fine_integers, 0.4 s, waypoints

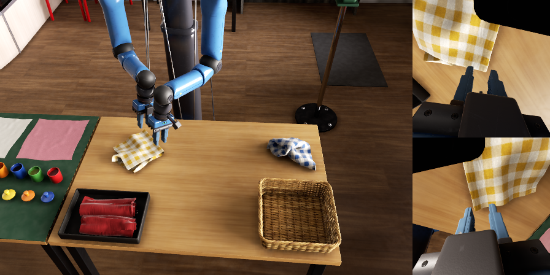R 353 -48 73, 17 -14 -98, 75 -63 22, 28. L 437 53 73, 16 -14 -98, -75 63 -21, 28. Base. Camera 1403 511 1156, -67 -18 -72, -22 97 -3
35293,-4760,7278,26673,12401,1358,2795,43685,5289,7264,-12790,27531,-2950,2809,0,0,0

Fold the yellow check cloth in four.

37007,-4899,8955,26056,14696,1190,3295,43844,6296,8849,-14990,26585,-2278,3309,-3,-7,0
